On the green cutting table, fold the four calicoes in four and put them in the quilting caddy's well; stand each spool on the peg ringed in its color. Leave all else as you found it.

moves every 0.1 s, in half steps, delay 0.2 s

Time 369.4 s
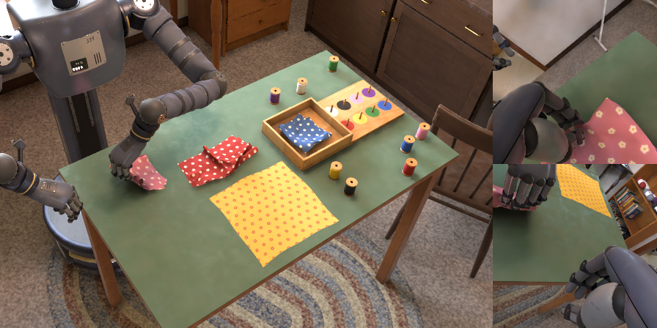C548 R394798467504600501600496508011t515534624i521560625m504560625r488561621l473563609e304783494 L426811514503600503579496562000t516453621i521440626m504444624r488448622l472446610e486791587

L517462512500478500500
L524456517500478500500
L530452519500480500500
L536452523500480500500
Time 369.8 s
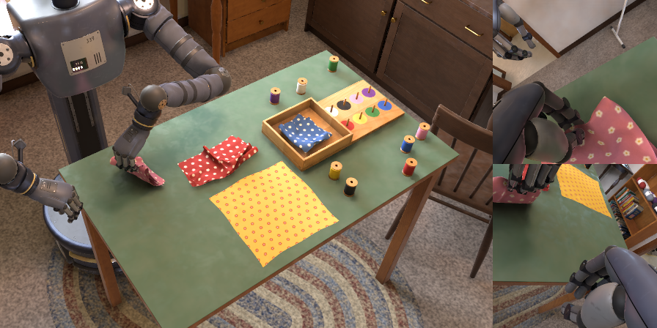C548 R394798467504600501600496508011t515534624i521560625m504560625r488561621l473563609e304783494 L429803516502600503567497574000t516453621i521440626m504444624r488448622l472446610e488788588

L542452525500478500500
L547456529503478499500
L548462531503480499500
L552466533500480500500
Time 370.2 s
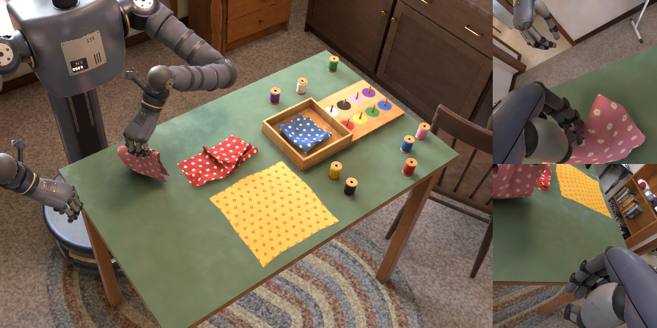C548 R394798467504600501600496508011t515534624i521560625m504560625r488561621l473563609e304783494 L437792521502600503555497584000t516453621i521440626m504444624r488448622l472446610e493783592

L554470533500478500500
L556472534502478501500
L558476535502478501500
L558480535500480500500
